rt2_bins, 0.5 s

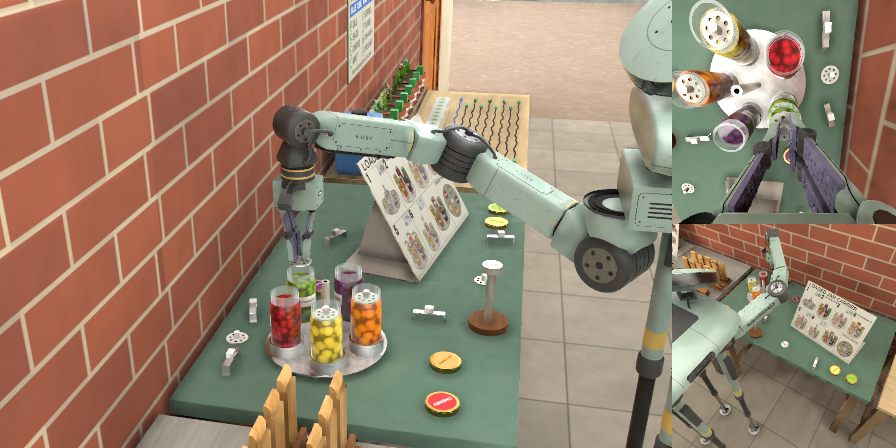R 808 54 179, 0 0 -100, 100 -6 0, 10. Base. Camera 423 1407 848, 21 -89 -40, -98 -22 -1

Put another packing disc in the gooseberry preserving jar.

0 128 128 108 128 128 128 255 128 128 128
